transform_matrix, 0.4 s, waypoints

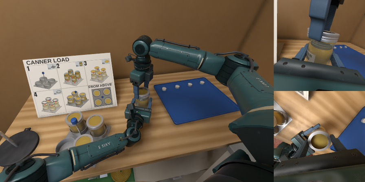R 487 -262 170, -2 0 -100, 48 -88 -1, 71. L 491 -273 111, 74 -67 0, -67 -74 0, 67. Base. Head -27 40. Camera 105 -39 547, 68 -35 -65, -46 -89 0
right matrix: 0.876 0.482 -0.017 0.487 0.482 -0.876 0.003 -0.262 -0.013 -0.011 -1.000 0.170; gripper: 0.071
left matrix: -0.002 -0.668 0.744 0.491 0.005 -0.744 -0.668 -0.273 1.000 0.002 0.005 0.111; gripper: 0.067
base: 0.000 0.000 0.000
head: -0.478 0.704

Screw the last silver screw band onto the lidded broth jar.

right matrix: 0.877 0.480 -0.012 0.488 0.480 -0.877 -0.004 -0.260 -0.012 -0.002 -1.000 0.191; gripper: 0.062
left matrix: 0.000 -0.667 0.745 0.491 -0.004 -0.745 -0.667 -0.273 1.000 -0.003 -0.002 0.113; gripper: 0.057
head: -0.476 0.704
